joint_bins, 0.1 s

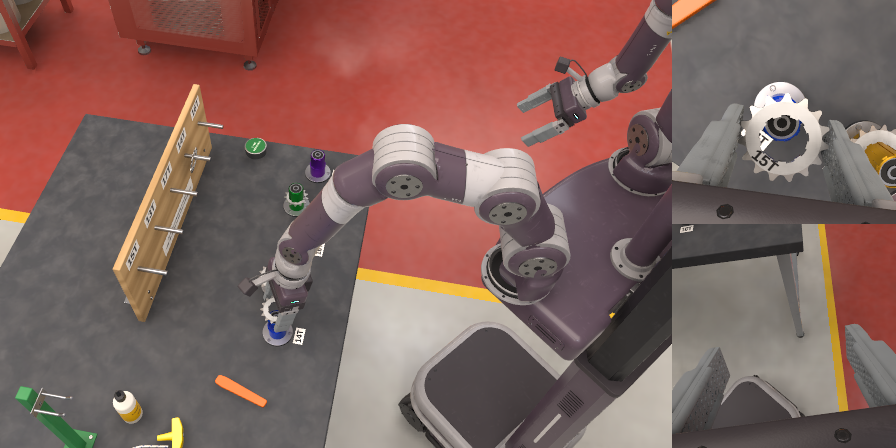R joints 26 -7 37 143 99 44 12, 311 -142 215, 49 52 -70, 72 -69 -2, 94. L joints 48 31 31 92 156 -15 44, 340 532 96, 7 24 -97, 94 -34 -1, 63. Torso joints 784. Base. Camera -171 842 1252, 43 -38 -82, -64 -77 3

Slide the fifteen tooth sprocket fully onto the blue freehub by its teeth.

128 128 128 128 128 128 128 255 128 131 130 125 124 130 131 145 128 128 128 128
